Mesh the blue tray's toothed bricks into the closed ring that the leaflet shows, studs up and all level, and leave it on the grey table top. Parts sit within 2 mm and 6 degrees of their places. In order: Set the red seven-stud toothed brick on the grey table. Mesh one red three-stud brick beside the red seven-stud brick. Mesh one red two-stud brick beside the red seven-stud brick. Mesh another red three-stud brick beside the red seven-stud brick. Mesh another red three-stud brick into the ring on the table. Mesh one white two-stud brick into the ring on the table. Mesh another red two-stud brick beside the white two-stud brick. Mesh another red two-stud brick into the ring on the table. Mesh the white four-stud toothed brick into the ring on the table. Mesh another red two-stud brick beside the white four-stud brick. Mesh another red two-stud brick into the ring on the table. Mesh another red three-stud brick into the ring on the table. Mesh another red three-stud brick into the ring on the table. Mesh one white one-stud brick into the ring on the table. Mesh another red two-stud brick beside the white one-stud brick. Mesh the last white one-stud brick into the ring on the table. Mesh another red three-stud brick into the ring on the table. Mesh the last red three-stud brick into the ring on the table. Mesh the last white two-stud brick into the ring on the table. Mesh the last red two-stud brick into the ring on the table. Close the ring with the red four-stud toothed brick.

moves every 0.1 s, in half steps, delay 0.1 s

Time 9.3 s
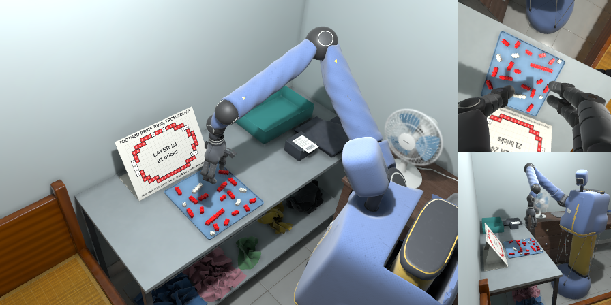C544 R496825555500600500451500413059t500452677i515533678m485533678e590692595

R517610522500494502500t500512500i500494500m500494500e476564539
R516598516t500513500e482560534
R514574513i500499500m500499500e486562534
R509554507500498500500t500506498i500495498m500495498e493568541
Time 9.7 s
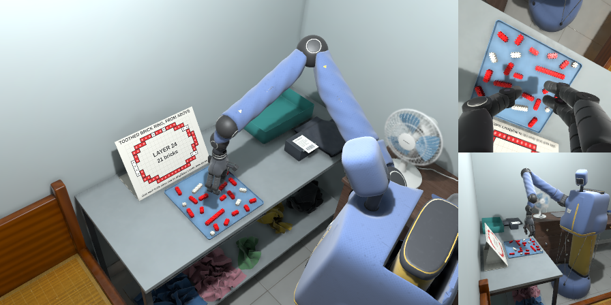C544 R500850560500600500453500412036t500468677i515526678m485526678e584708605

R505528506t500503500i500499500m500499500e498552532
R502510502t500504499i500497499m500497499e500524514
Rt500510498i500494499m500494499e498506504
Rt500501500i500501500m500501500
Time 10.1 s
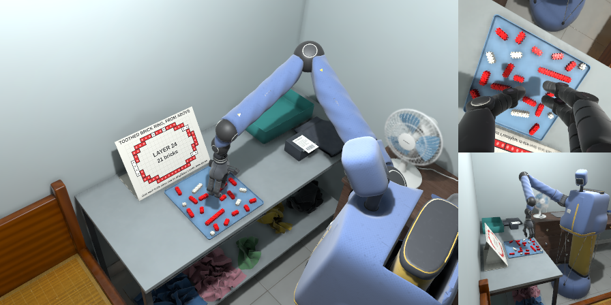C544 R500854561500600499454500411027t500474676i515523677m485523677e584714608

Rt500499501
Ri500504501m500504501
hold
hold
hold
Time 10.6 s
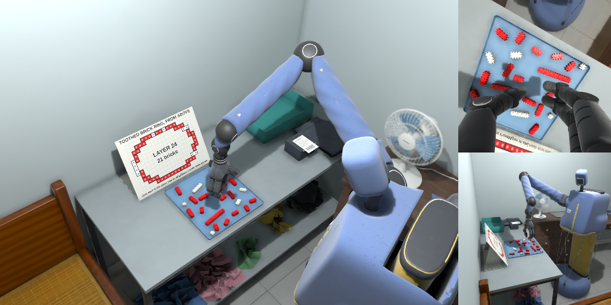C544 R500854561500600499454500411030t500473677i515525678m485525678e584714608

R499504492502486500500
R498512484500468500500
R495522476500452500500
R495528474500438502500e475508489
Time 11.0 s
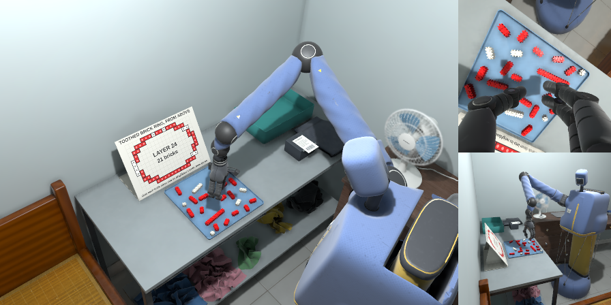C544 R500856559500600499468500405030t500473677i515525678m485525678e582714608

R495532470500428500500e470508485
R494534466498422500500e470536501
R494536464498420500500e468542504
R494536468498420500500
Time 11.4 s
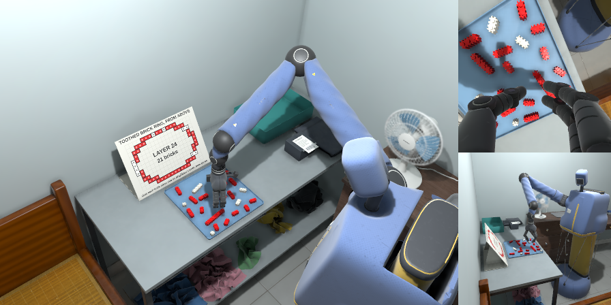C544 R499863553501600499520498402030t500473677i515525678m485525678e576717605

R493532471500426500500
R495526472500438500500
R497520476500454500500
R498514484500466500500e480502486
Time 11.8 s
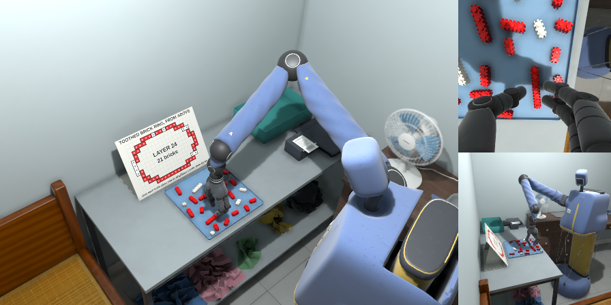C544 R497871547502600499567497426030t500473677i515525678m485525678e568721602

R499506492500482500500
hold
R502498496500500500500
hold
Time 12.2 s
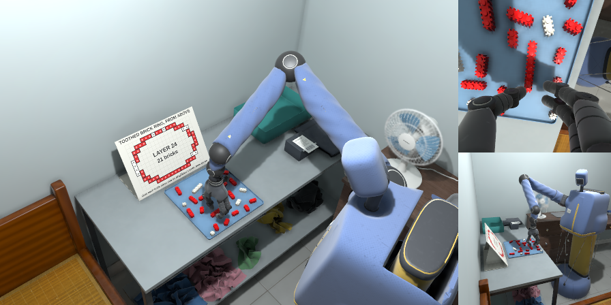C544 R497872546502600499573497432030t500473677i515525678m485525678e566720600

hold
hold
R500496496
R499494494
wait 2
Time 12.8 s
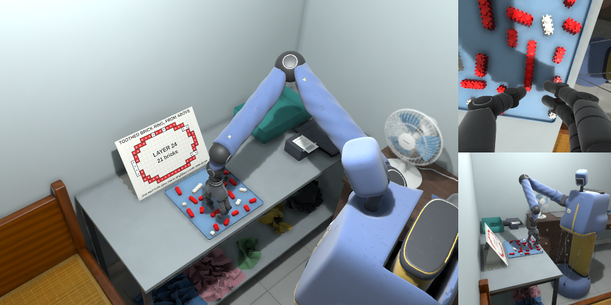C544 R497871545502600499573497432030t500473677i515525678m485525678e566720600

hold
R507498509e510524521
R513500523500502500500e525540541
R518500536500506498500e533534542
R521500540500506498500e532516531
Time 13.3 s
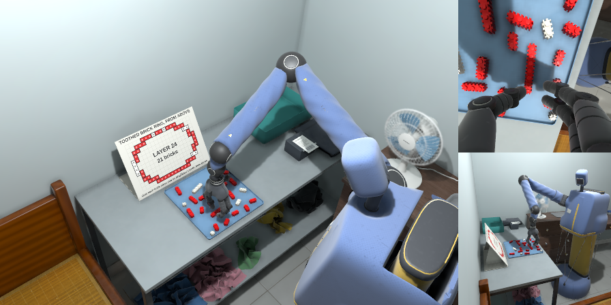C544 R498871548503600498573497432030t500473677i515525678m485525678e569724604

R518498534502504500500
R513498523502504500500
R507498511
hold
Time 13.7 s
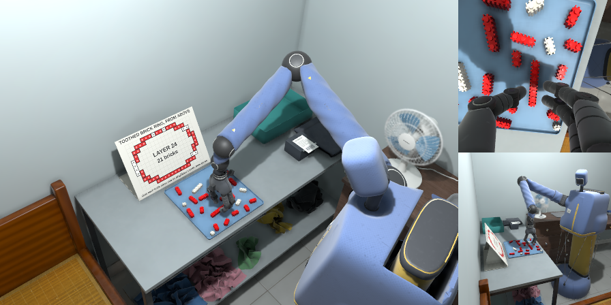C544 R502872555503600498570497429030t500473677i515525678m485525678e574725609

hold
hold
R500508498t500502500i500499500m500499500
R500520498t500503499i500498500m500498500
R500528498t500501500i500499500m500499500
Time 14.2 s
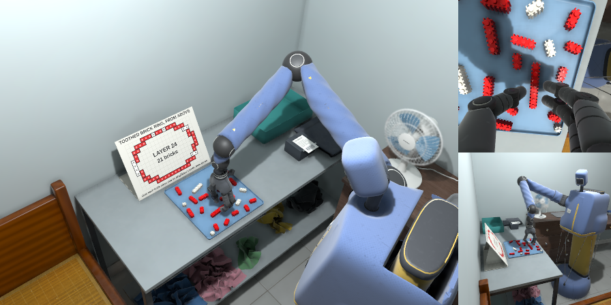C544 R502872556503600499570497429029t500473677i515525678m485525678e575726609

R500526496t500503499i500498499m500498499
R502520496t500502500i500498500m500498500
R502512498
Rt500501500i500499500m500499500
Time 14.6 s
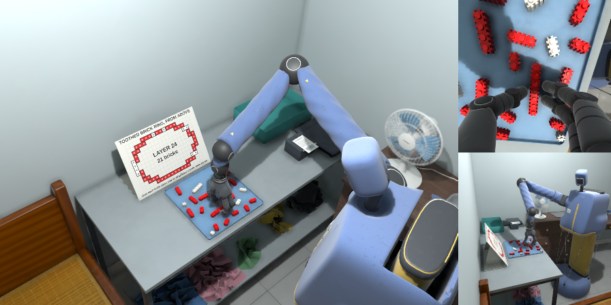C544 R502878556504600499570496429024t500476676i515523677m485523677e572730610

Rt500499500i500501500m500501500
Rt500502500i500499500m500499500
Ri500498500m500498500
R500498498t500504500i500496500m500496500
Rt500504500i500496500m500496500
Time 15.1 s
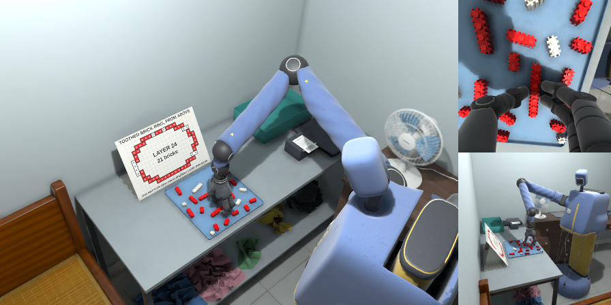C544 R502879556503600499570497429021t500478676i515521678m485521678e572731610

Rt500504500i500496500m500496500
Rt500501500i500496500m500496500
Ri500499500m500499500
Rt500502499
Rt500504499i500499499m500499499
Ri500498499m500498499
hold
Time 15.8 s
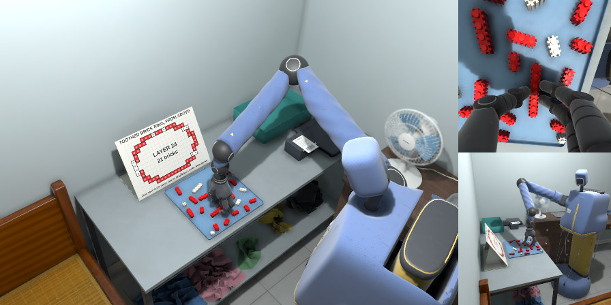C544 R502879556503600499570497429015t500481676i515518678m485518678e572731610

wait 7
R500496496
R500492496
R500486498
R500476498e508486499
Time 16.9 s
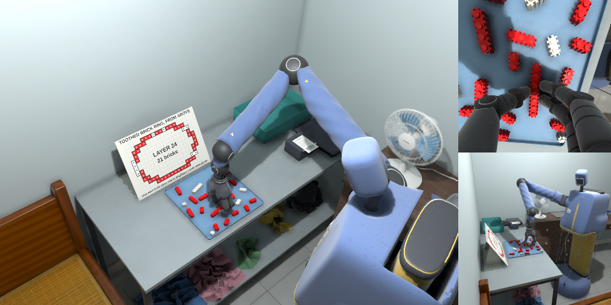C544 R502878556503600499570497429015t500481676i515518678m485518678e572730610

R502470498e510482497
R502470496e508484497
R502474498e508488499
R500482498
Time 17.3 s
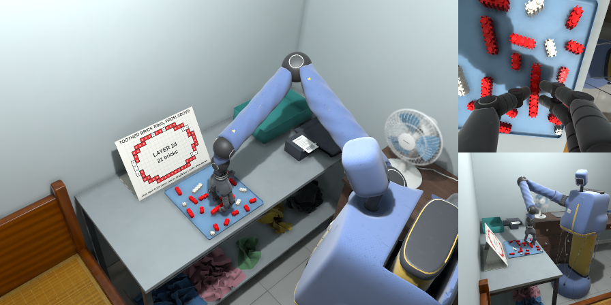C544 R502873556503600499570497429015t500481676i515518678m485518678e574727609

hold
hold
hold
R486500485500492500500
R469500471500482500500
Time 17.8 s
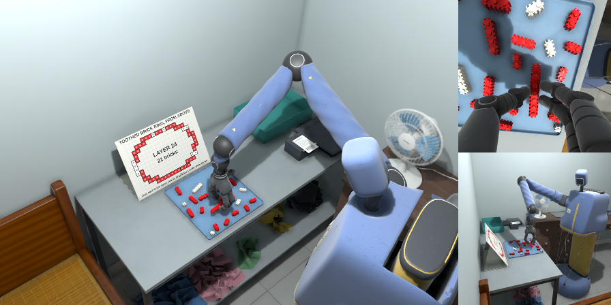C544 R502872556503600499570497429015t500481676i515518678m485518678e575725609

R449500456500472500500
R435500445500464500500e430500448
R426500434500458500500e420498435
R420500431500454500500e419500429
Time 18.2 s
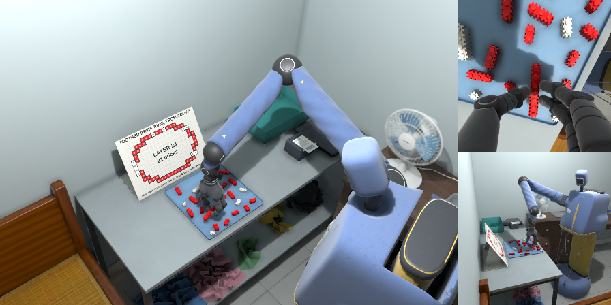C544 R490872546504600499584496446015t500481676i515518678m485518678e564725601

R419500429500452500500e421502425
R417498429500452502500e424502420
R417498427500452502500
R419498429500452500500
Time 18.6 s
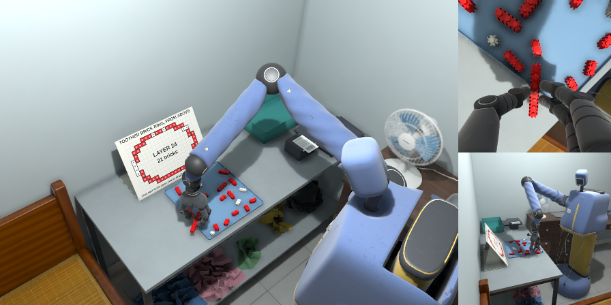C544 R471873530505600500598495483015t500481676i515518678m485518678e544725580

R426500436500458500500
R438502447500464502500
R453506459500472502500e462508446
R468506469500480502500e471508461
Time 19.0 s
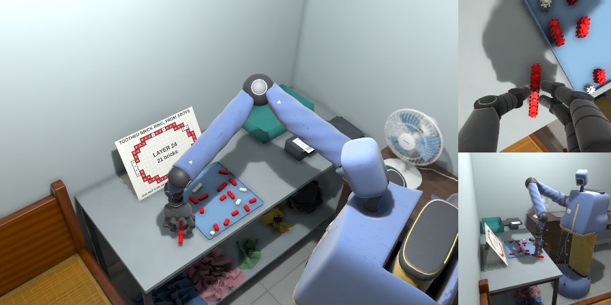C544 R459873519505600501600495508015t500481676i515518678m485518678e535726568

R482504482e486508482
R495500493
hold
hold
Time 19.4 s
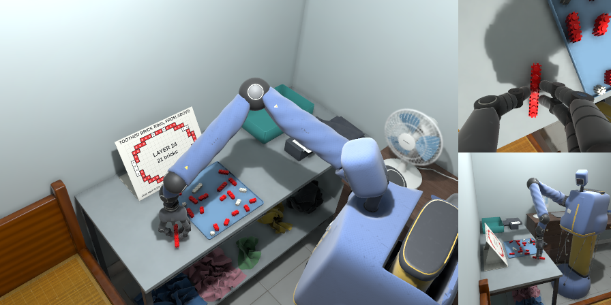C544 R455874516505600502599495514015t500481676i515518678m485518678e531726562

hold
hold
R502508498
R502518498500498502500
R502522498
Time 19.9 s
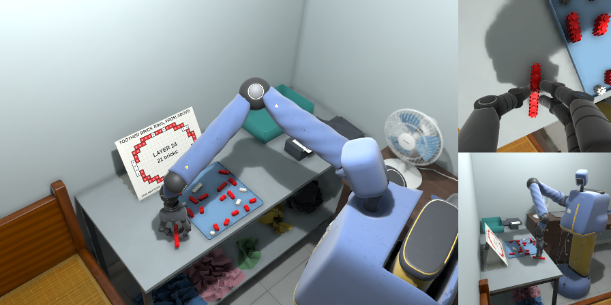C544 R456876516504600502599496514015t500481676i515518678m485518678e531727563

R502518498
R502512498
R500508498
Rt500501500i500499500m500499500
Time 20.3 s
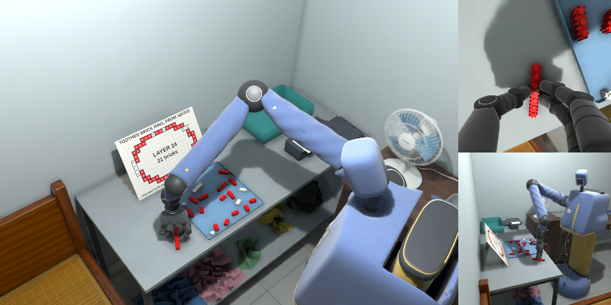C544 R456879516504600502599496515015t500481676i515518678m485518678e530729563

Rt500499500i500501500m500501500
Rt500498500i500502500m500502500
Rt500497500i500503500m500503500
hold
Rt500498500i500501500m500501500
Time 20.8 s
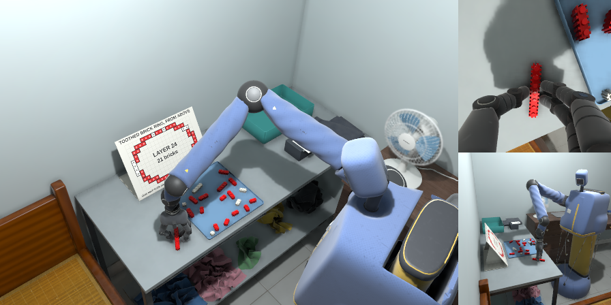C544 R456880516503600502599496515021t500478677i515521678m485521678e530730563

hold
Rt500499500
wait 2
R502490498
R502480498
R500470498
R502466502500502500500t500496500i500504500m500504500
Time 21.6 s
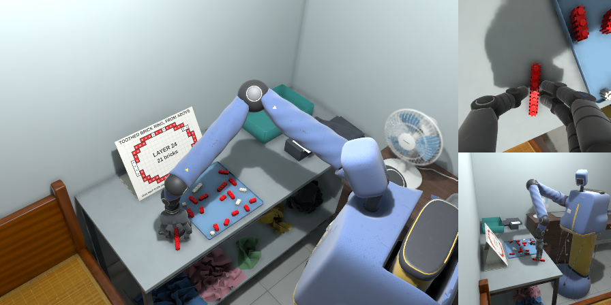C544 R456878516503600502599496515022t500477677i515521678m485521678e531729563

R510472517500514500500
R518484538500528500500
R530490565500544500500e535506560
R540490586500558500500e549508579
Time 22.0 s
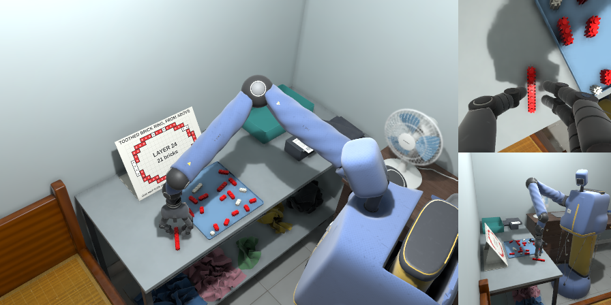C544 R457873520503600501600497505029t500473677i515525678m485525678e535726568

R548492599500568502500e561514594
R553496607500574502500e570522599
R553498609500574500500e571524592
R553496611500576500500e574524586
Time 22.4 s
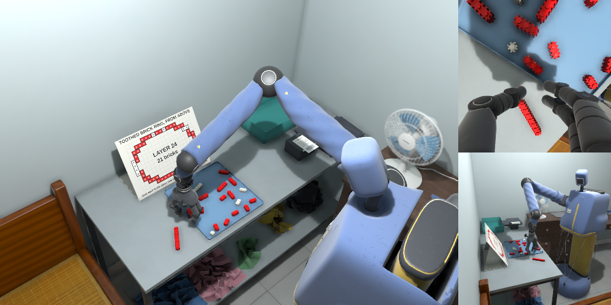C544 R466872540502600500591498459030t500473677i515525678m485525678e547728587

R551496609500576500500e576524582
R551498609502576500500e575526576
R553498611502576500500e576526570
R553498609502576500500e578524564
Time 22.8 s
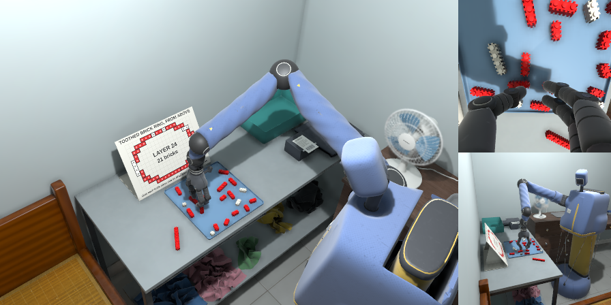C544 R478872567501600499550498413030t500473677i515525678m485525678e568733609

R553496609502576500500e577522558
R551496609502574500500
R551496611502576500500
R551498607502574498500e569526542
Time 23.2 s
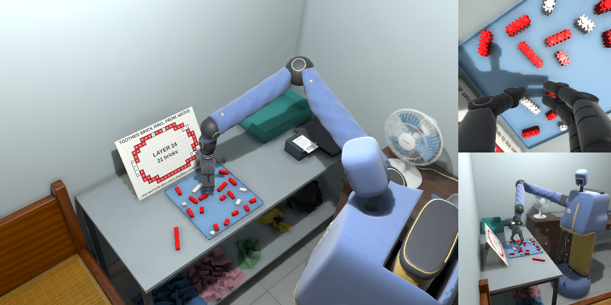C544 R488872588500600499503499400030t500473677i515525678m485525678e582736618

R547498597502566498500e560520533
R540496582502558498500e549518527
R529496561502544500500
R519496544502532500500
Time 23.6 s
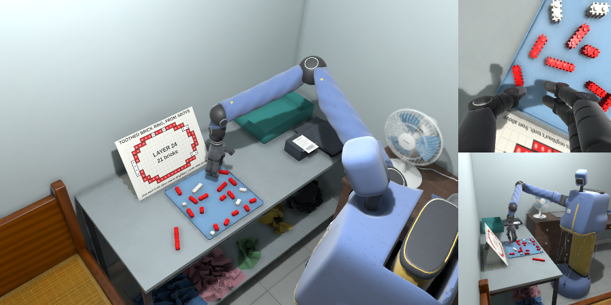C544 R497872609501600499456499410030t500473677i515525678m485525678e596740626

R510496521502516500500
R505496506
hold
hold
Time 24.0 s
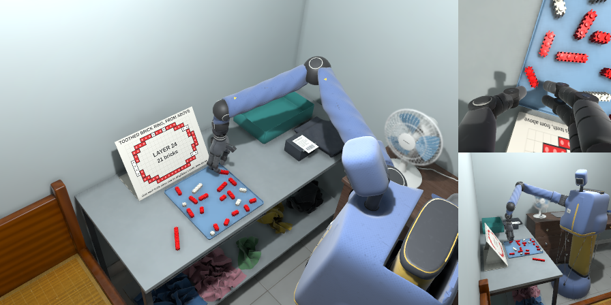C544 R500872615500600500443500418030t500473677i515525678m485525678e600742628

R502510496500496500500t500504500i500497500m500496500
R504522498500494498500t500503499i500498499m500498499
R504528498t500503500i500497500m500497500
R500524498t500503499
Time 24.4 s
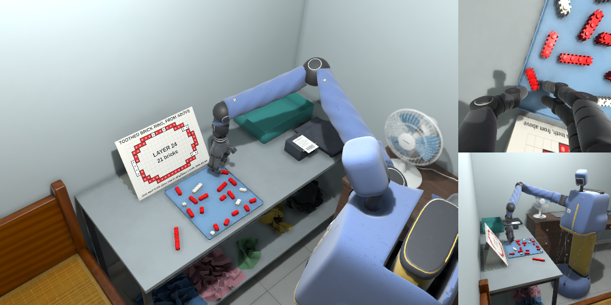C544 R500875615501600500445500417025t500476676i515523678m485523678e599743628

R500518496t500501500
R500510496t500502500i500499500m500498500
R500502498t500499500m500499500
hold
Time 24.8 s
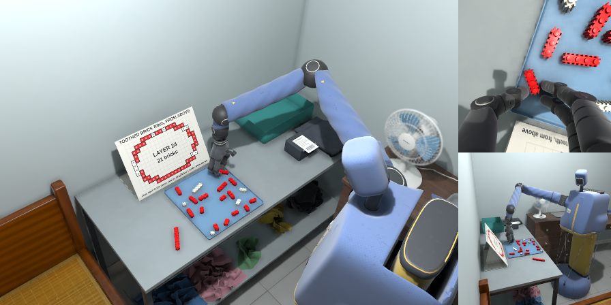C544 R500879615501600500445500416022t500478676i515522678m485521678e598746629

Rt500503500i500496500m500496500
Ri500495500m500495500
Rm500495500
Rt500504500i500495500m500495500
Rt500504500i500495500m500495500
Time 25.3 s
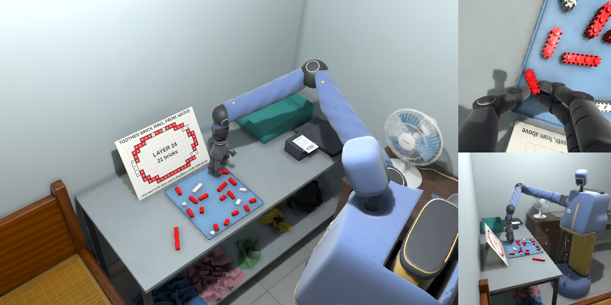C544 R500879615501600500445500416015t500480676i515518678m485517678e598746629

Rt500501500i500499500m500495500
Rt500499500m500495500
Ri500500499m500495500
Rm500495500
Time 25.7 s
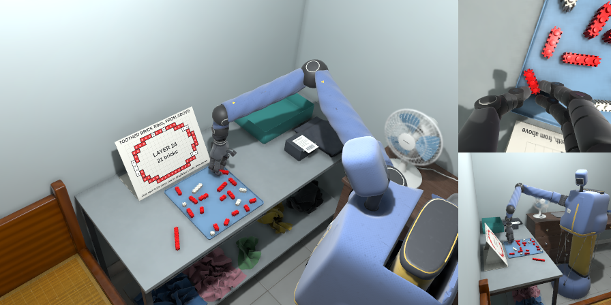C544 R500879615501600500445500416011t500481677i515517679m485512678e598746629

Rt500503499i500497499m500499499
Rt500504499
hold
hold
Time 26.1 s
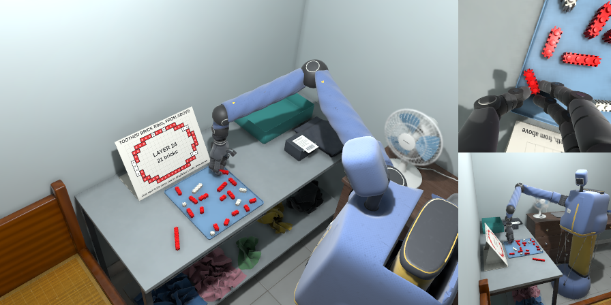C544 R500879615501600500445500416008t500482676i515517678m485508677e598746629

Ri500497499
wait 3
R502492498
R502486498e500492498
R500476496
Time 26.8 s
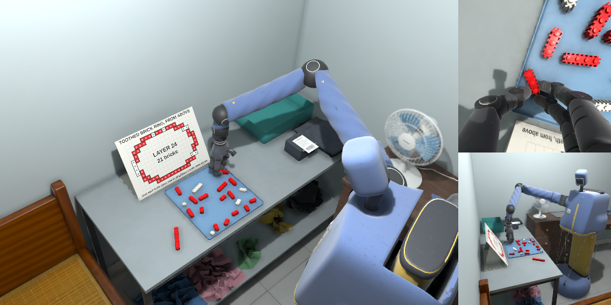C544 R500878615501600500445500416008t500482676i515517678m485509677e598746629

R500468496
R500470498
R500474498
R502482498
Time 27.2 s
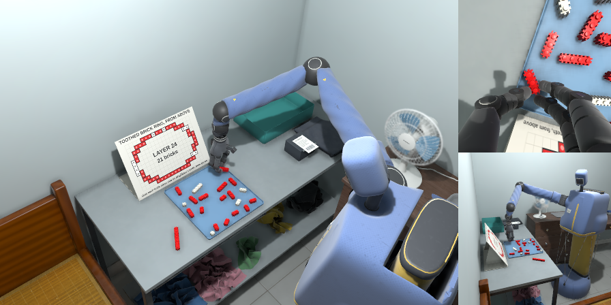C544 R500873615501600500445500416008t500482676i515517678m485509677e599743628

hold
hold
hold
R491498477500490500500
R482498452500480500500
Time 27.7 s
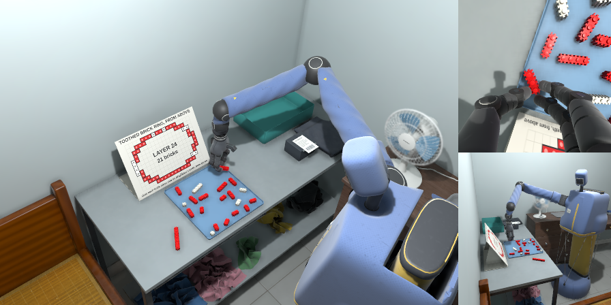C544 R500872615501600500445500416008t500482676i515517678m485509677e599742628

R471498421502468500500e453492479
R462498402502458500500e438488471
R457498388500450500500e427488464
R454498378498448500500e423490459
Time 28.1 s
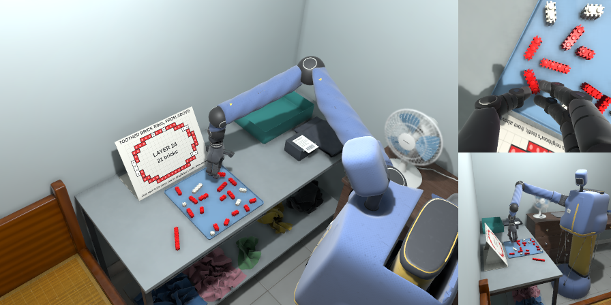C544 R495872601501600501464501407008t500482676i515517678m485509677e591739624

R454498377498446498500e418490453
R453498375500446498500e415490447
R451496375500446500500e415490443
R451498375500446500500e416492439
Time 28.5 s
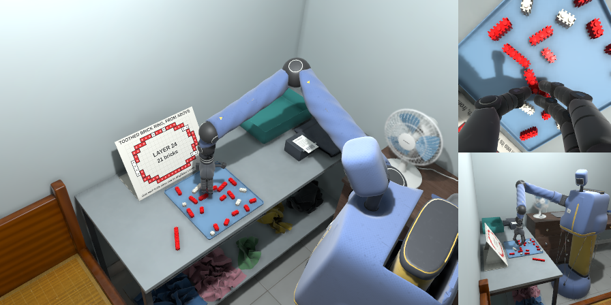C544 R485872576502600501503501400008t500482676i515517678m485509677e574736613

R451496375500446500500e418494435
R451498375500446500500e417494429
R451498375500446500500e419494423
R451498373498446500500e420494417
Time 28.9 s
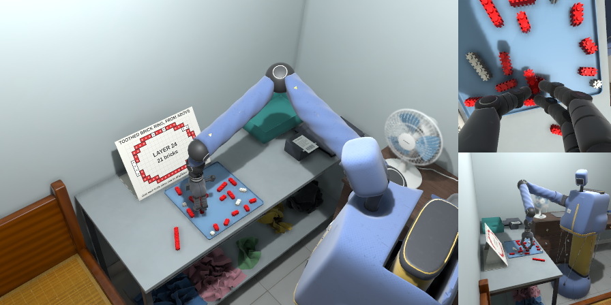C544 R475872550502600502541501409008t500482676i515517678m485509677e556733599

R453498373500446500500
R454496377500446500500
R453498375500446500500e428498404
R454500378500448500500e434496399
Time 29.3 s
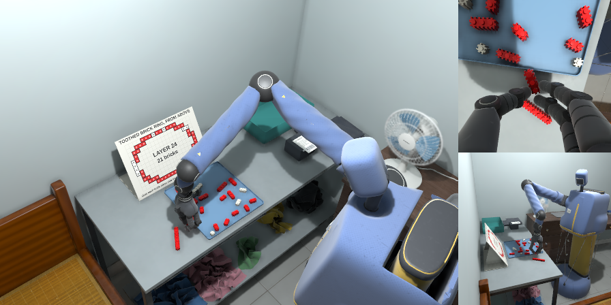C544 R464872521502600503577500436008t500482676i515517678m485509677e536731574

R459504390500452500500
R465506405500458500500
R471506427500468500500
R482506448500478502500
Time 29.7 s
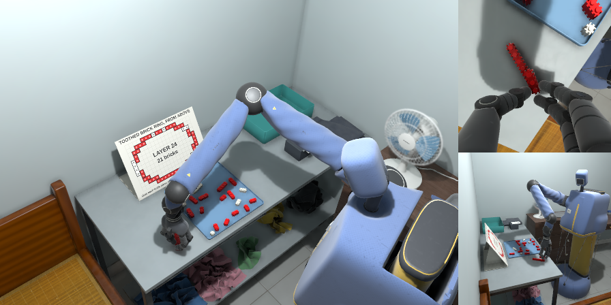C544 R457874501502600504592499461008t500482676i515517678m485509677e528731559

R491504473
R499500490498496502500
hold
hold
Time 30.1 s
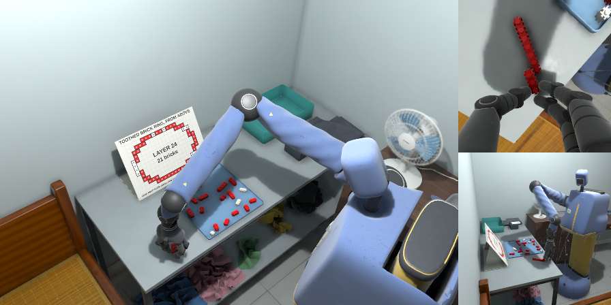C544 R454875494501600504596500471008t500482676i515517678m485509677e525731553

hold
hold
hold
R502498500
hold
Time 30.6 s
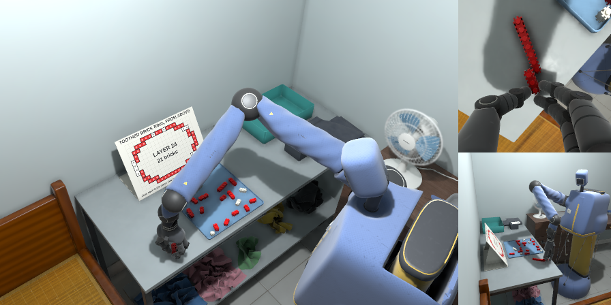C544 R454875494501600503596500471008t500482676i515517678m485509677e525731554

hold
hold
R502502498500500502500
R502504500500500504500
R502508500
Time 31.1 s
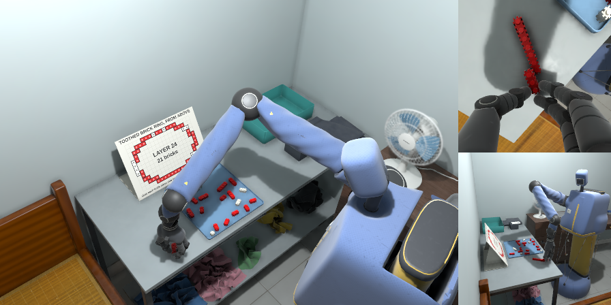C544 R454875494500600503596501471008t500482676i515517678m485509677e525732554

R500508500
R500508498
R500508498
hold
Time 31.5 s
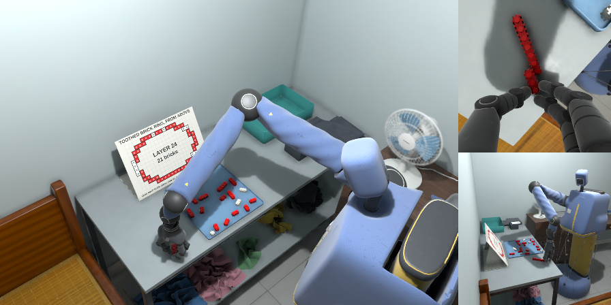C544 R454877494499600503596502471008t500482676i515517678m485509677e525733555

hold
hold
R502502498
R502508498
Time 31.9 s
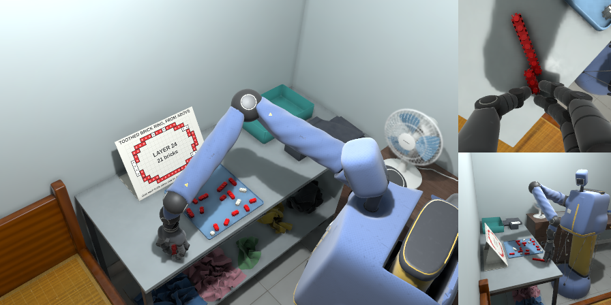C544 R454878494499600503596502471008t500482676i515517678m485509677e524733555

R500508498
R500506498
R502504498e498504498
R502502498e498502498
